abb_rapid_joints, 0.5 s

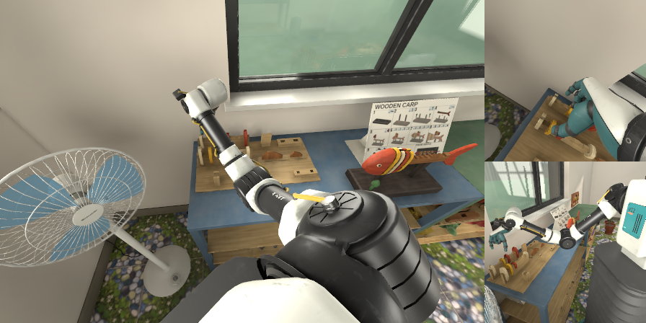R joints 38 16 83 7 -83 31, 618 -359 251, 11 20 -97, 86 -51 0, 51, tips 15 2 125, 15 92 125, 6 44 75, -10 40 66, -21 39 60. Torso joints 440. Base. Head -43 49. Camera 50 -57 740, 48 -45 -76, -68 -73 0
MoveAbsJ [38.2,16.2,82.8,7.5,-82.9,31.0], vmax, fine, tool0;
g_MoveTo 50.9;
Set_thumb [15.2,1.9,124.6];
Set_index [15.2,91.9,125.3];
Set_middle [6.3,43.7,74.6];
Set_ring [-9.8,40.3,66.0];
Set_little [-21.4,39.2,59.6];
Set_torso [439.9];
Set_base [0.0,0.0,0.0];
Set_head [-43.0,49.0];

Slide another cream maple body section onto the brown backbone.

MoveAbsJ [32.9,9.6,74.2,-2.6,-70.0,38.1], vmax, fine, tool0;
g_MoveTo 51.0;
Set_thumb [15.2,1.6,124.6];
Set_index [15.4,92.1,125.8];
Set_middle [6.3,43.3,74.5];
Set_ring [-9.9,40.1,66.2];
Set_little [-21.2,39.3,59.4];
Set_base [-0.1,-0.1,0.0];
